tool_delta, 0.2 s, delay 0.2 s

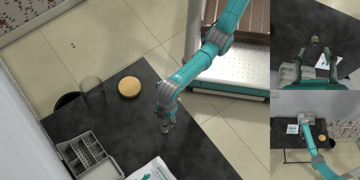R 24 1683 679, -6 99 -9, 81 0 -59, 56. Camera 1797, -5 90 44, 100 6 0

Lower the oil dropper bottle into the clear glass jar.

R504500529500501500500
